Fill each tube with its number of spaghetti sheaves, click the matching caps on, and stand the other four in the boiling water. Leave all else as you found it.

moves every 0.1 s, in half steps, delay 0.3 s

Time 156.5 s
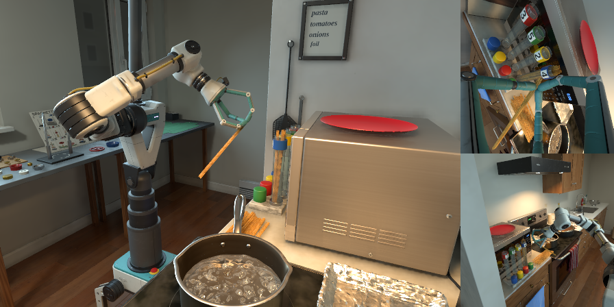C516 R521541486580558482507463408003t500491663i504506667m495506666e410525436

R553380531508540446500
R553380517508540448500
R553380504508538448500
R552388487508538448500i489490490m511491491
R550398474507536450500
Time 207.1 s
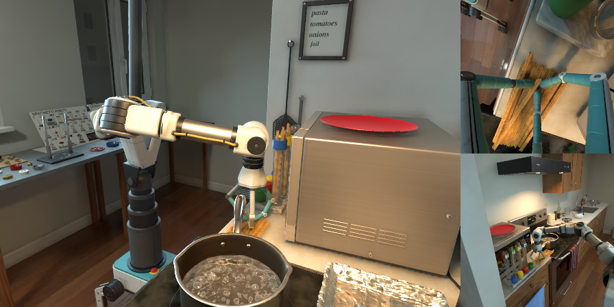C516 R518617448500600500585500447011t500485668i509506668m491506668e429531442

Rt500503498i497498497m504498498
Rt500505497i496497496m506497497
Ri497496497
Ri497496498
hold
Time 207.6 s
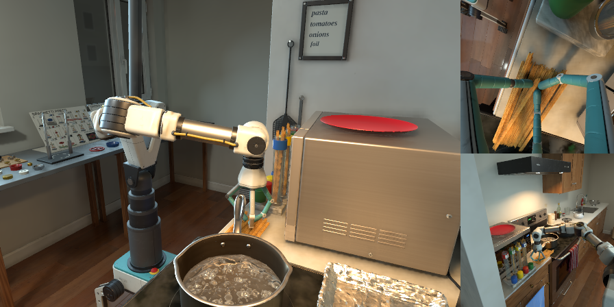C516 R518617448500600500585500447009t500486667i506505667m491505667e429531442

hold
Rt500507497i494495496m505496497
Rt500511494i489492492m510493493
Rt500513493i487490491m512492492
Rm512491492
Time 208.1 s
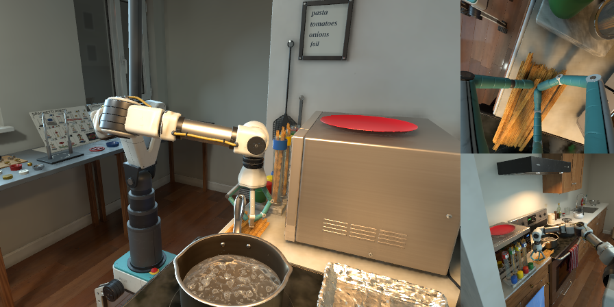C516 R518617448500600500585500447006t500487666i504505666m493505666e429531442

Rt500508497i490491491m511492492
Rt500508497i489490491
Rt500509496i488490490m512491491
hold
hold
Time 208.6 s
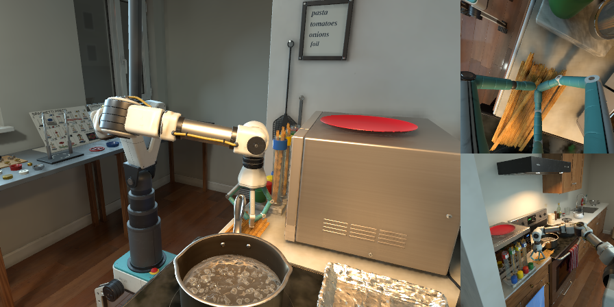C516 R518617447500600500585500447003t500491663i503505667m494505666e429531442

R497496503
R497494503
R499490504
R501484504
R505472506
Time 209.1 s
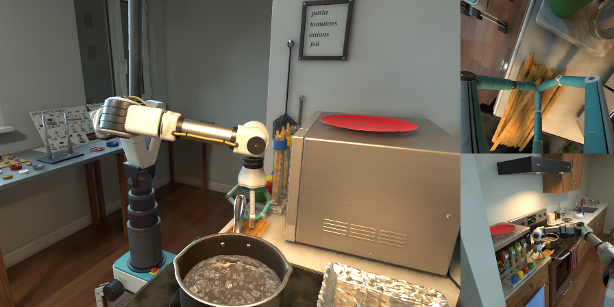C516 R517617448500600500585500447003t500491663i503505667m494505667e429531442

R508464509
R508468509
hold
hold
hold
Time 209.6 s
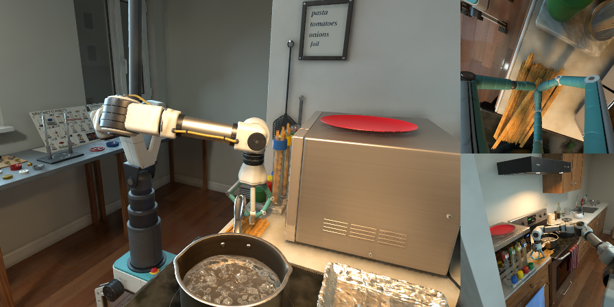C516 R518613448500600500585500447003t500491663i503505667m494505667e430530443

R499496502
hold
R503488505
R506472508
R508446515499502496500
R506422521501506490500
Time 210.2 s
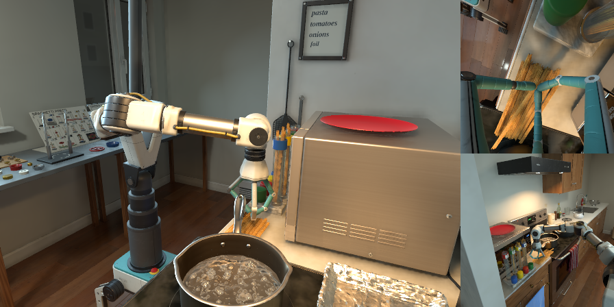C516 R519612448500600500585500447003t500491663i503505667m494505667e430529443

R493400529502514480500e451458489
R474384538505522470500
R456376547506530460500
R447372557509536452500
R448374567510538449500
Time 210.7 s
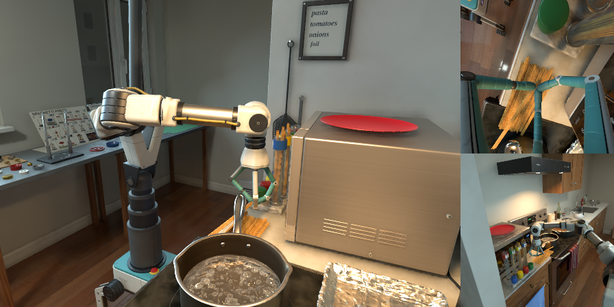C516 R520599452506600501582495444003t500491663i503505667m494505667e424522442

R451376577510538449500e375482478
R459380586510538449500e392478489
R468382590510540449500
R477386595510540449500
R488388599510540449500
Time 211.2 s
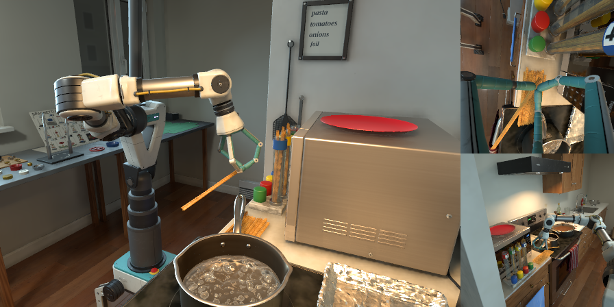C516 R513574463539592500560474425003t500491663i503505667m494505667e398517437

R501390599510538449500
R513390598510538449500e496438532
R527390594510538447500
R539390590508538446500
R550390581508538446500
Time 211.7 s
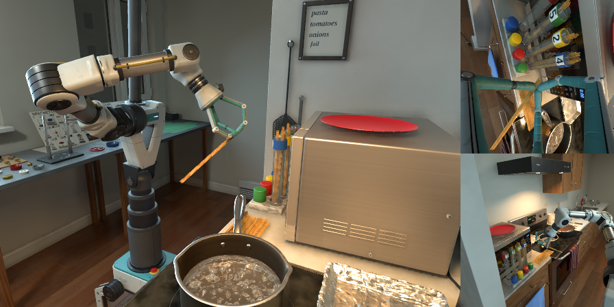C516 R511549481569572490525464410003t500491663i503505667m494505667e390508440

R561388572508540446500e561408580
R571390560510540447500e571412589
R579388550508540446500
R584390539508540446500
R588390527508538446500
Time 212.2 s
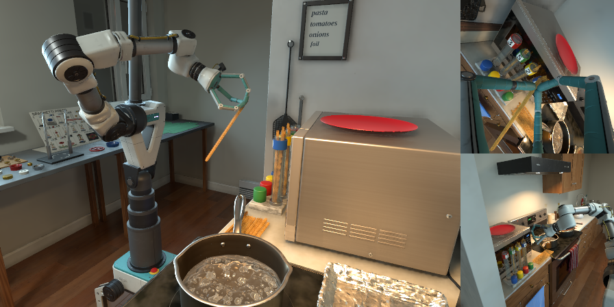C516 R522526496585544472487467406003t500491663i503505667m494505667e400489455

R591396518508538448500
R589402509507536450500
R581416502505532456500e582482586
R568434498506526462500
R547456496502518473500
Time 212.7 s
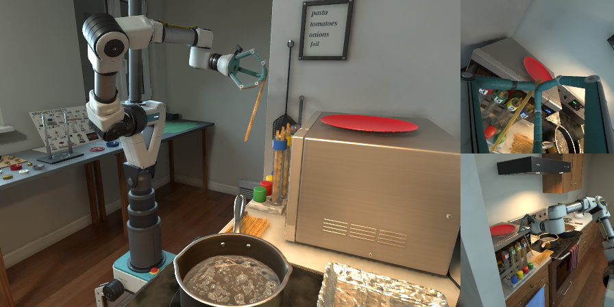C516 R539502501585515450452485413003t500491663i503505667m494505667e419478475

R526476498501510484500
hold
hold
hold
hold
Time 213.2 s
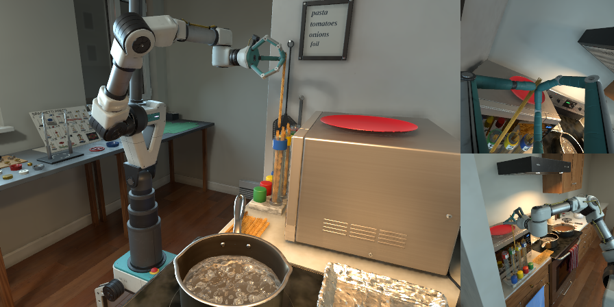C516 R551490499578500438438499422003t500491663i503505667m494505667e428476485

R509498499497500501500
R517500493496502501500
R529500488
R534502485496500499500
R534502485
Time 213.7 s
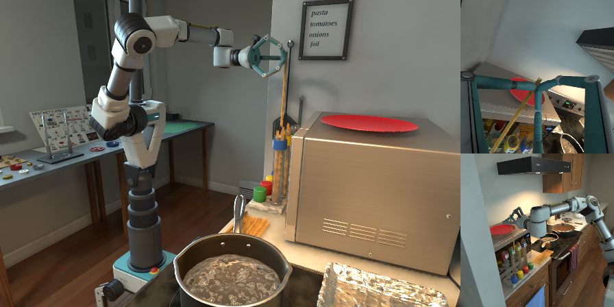C516 R552490499578499438438499422003t500491663i503505667m494505667e429477486

R529502486
R519512493
R509524499
R501540504
R494554505
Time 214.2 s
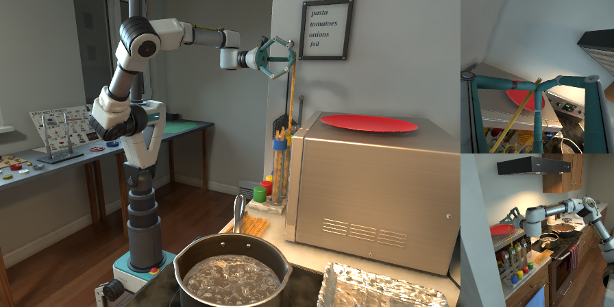C516 R558491495578497438437498422003t500491663i503505667m494505667e432479485

R494576506e520516498
R494596505
R496616505
R497628503
R499632504
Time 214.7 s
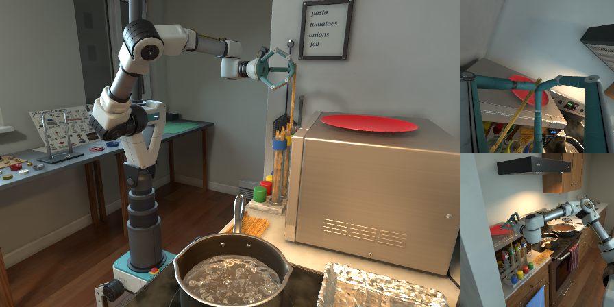C516 R558503495578497438438498422003t500491663i503505667m494505667e436482485

R499632504500502500500
R499620504e551544505
R497602503
R497572501500500494500
R497544501501500490500
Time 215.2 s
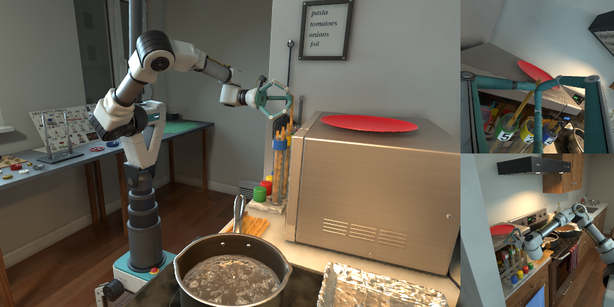C516 R558530495578497437437498422003t500491663i503505667m494505667e445490484

R497522501
hold
hold
hold
hold
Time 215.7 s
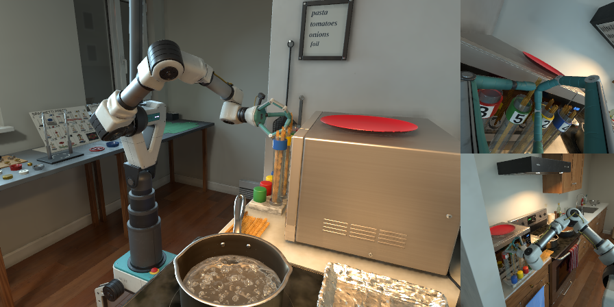C516 R558540495578494437437501422003t500491663i503505667m494505667e450495485

R499496504t500506502i491491495m510492496
R496496507t500493519i505499514m497500514
R488492513t500474532i523510526m480510526
R477490520t500472527i529514524m473514524
R461488530499498502500t500481513i526515516m476513516
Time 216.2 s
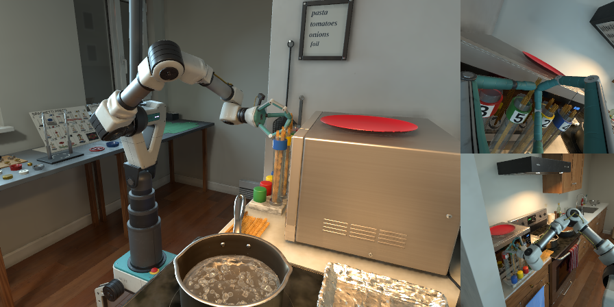C516 R558540495578494437437501422004t500489671i504505674m494505673e450495485

R445490535498494508500t500491504i513508506m487507506
R432496529497488518500i505503502
R424506514493480529500
R422520495491472541500
R423530478491468550500e379470410
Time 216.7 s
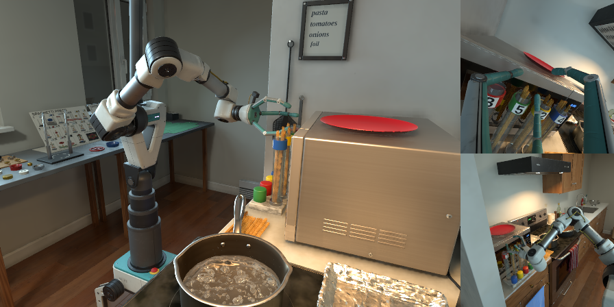C516 R550539500580496440440498420073t500457699i537522700m463521699e447491485

R426536469492464552500e365480403
R430538463492464554500e359494402
R432542462492464554500e360516398
R437542461492464554500e369548390
R442544459492462554500e379578385
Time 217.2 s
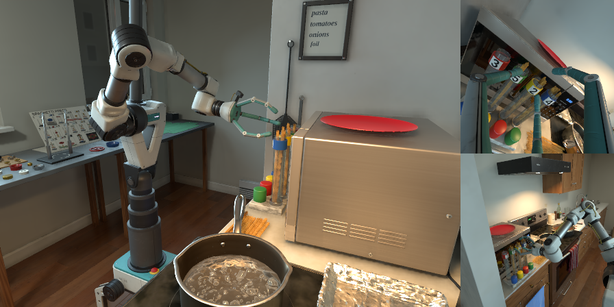C516 R536546497588520457462476410073t500457699i537522700m463522699e423485468

R447542456490462553500e390584396
R450544453490462553500e405582416
R454544454490462551500e423582430
R458546453490462551500e443578442
R463548451492462554500
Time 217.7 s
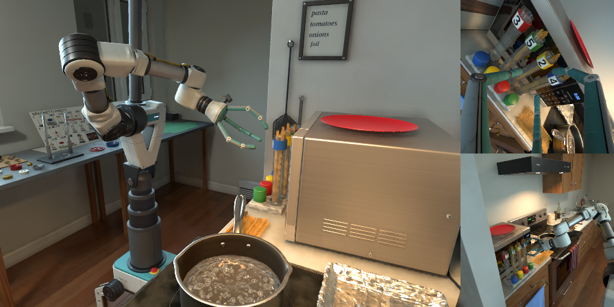C516 R523558488583551477497462407073t500457699i537522700m463522699e400497448

R468550448490462553500
R474552448490462553500
R481556448490462553500
R488558446490462553500
R494560446490462553500
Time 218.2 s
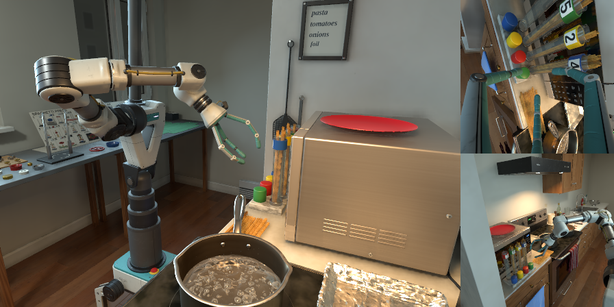C516 R514570478563577492535462414073t500457699i537522700m463522699e393509439

R500562446490462553500
R505564449490462553500e586510514
R509568452490464553500e596510522
R511568459490464551500e600510527
R511566464490466547500e602522528
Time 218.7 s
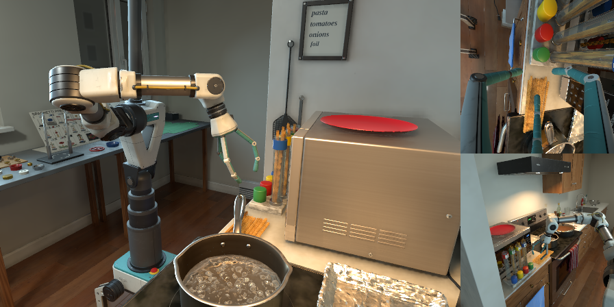C516 R511584467531595498568477430073t500457699i537522700m463522699e405513440

R508560473491470541500e593530525
R506552481493476536500e580542519
R504540489494482527500
R504530495494486519500
hold
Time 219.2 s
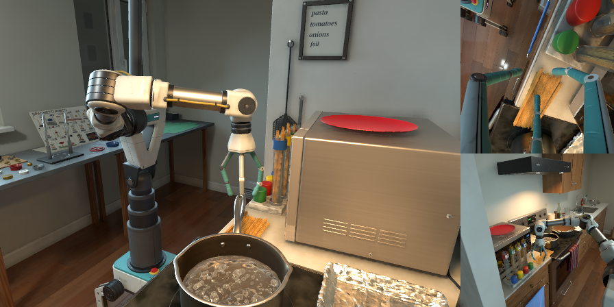C516 R511598459499600496586499449073t500457699i537522700m463522699e424517445

hold
hold
R497498503500500500500
hold
hold
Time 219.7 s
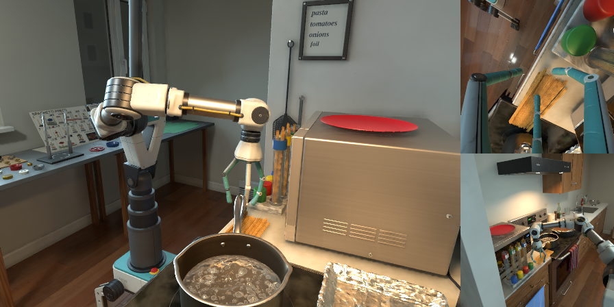C516 R511602458491599494589505454073t500457699i537522700m463522699e430519447

hold
R493504502501500498500t500504493i498498494m503498493
R486510504503500497500t500509478i493495479m508495478
R480516504t500512470i490494469m510494470
R477518507504500495500t500511479i491495477m508495479
R476520511t500510492i492496490m508496491
R474520515504502495500t500509499i492496498m508495498
R477520514504502495500i495497500m505497500
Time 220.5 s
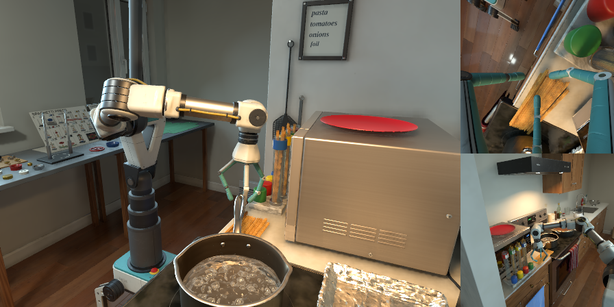C516 R509604458492600495589504454047t500470671i526515672m474515672e427520445

R480522511504502495500t500501499i499499499m501499499
R486524504504500495500t500505498i495497498m505498498
R494526498t500501500i498499500m502499500
R509524490504500495500t500503499i497498499m503498499
R529520482t500498501i501501501m499501501
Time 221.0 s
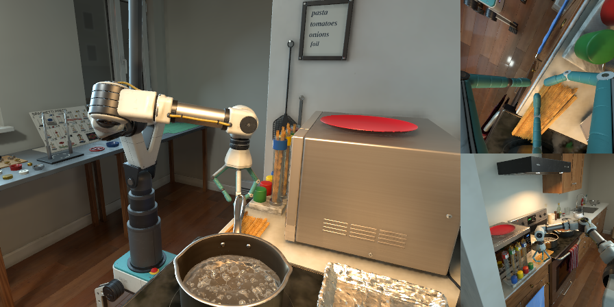C516 R505609460496600497589502454028t500480667i518510667m482510667e422523441

R545516476502500494500
R552514474501500496500
R541514483e529516509
R523514493e517510505
R507514498e510506503
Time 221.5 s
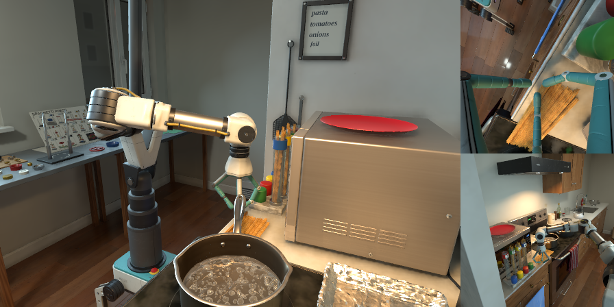C516 R510614457499600500589501454024t500481667i516509667m484509667e424527441

R499512502
hold
R499504504
hold
hold
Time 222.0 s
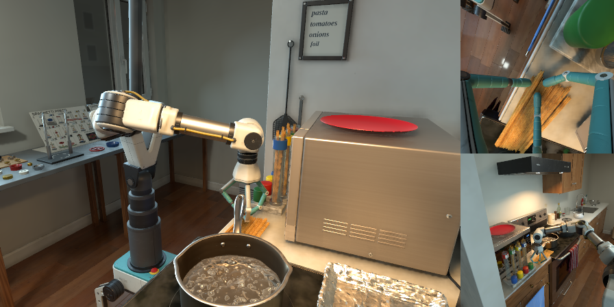C516 R514617455500600500589500454025t500481667i516509667m484510667e427528442

hold
Rt500503500i498499500m502498500
Rt500505500i496497500m504497500
Rt500505500
Rt500505500i496498500m504498500
Rt500501500i496498500m504498500
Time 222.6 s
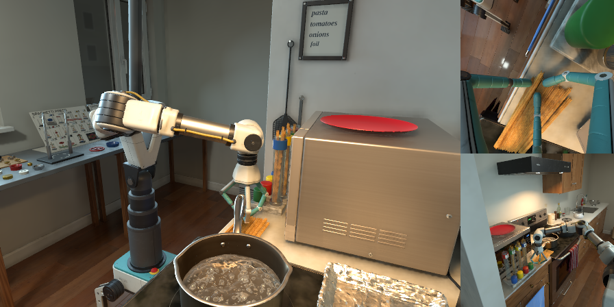C516 R514618455500600500589500454019t500484667i514508667m486508667e427528442

R499498502t500499500i496497500m500499500
Ri496497500m499500500
Ri496497500
Ri499499500
Rt500504498i498498498m503498498
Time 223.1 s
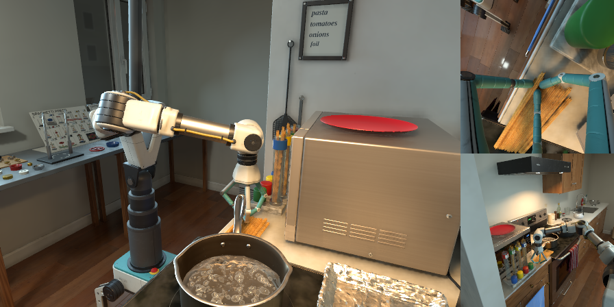C516 R514618455500600500589500454012t500485668i508505668m489506668e427528442

Rt500506497i497497497m506497497
hold
Rm502498499
Ri497496498
Rm500498500
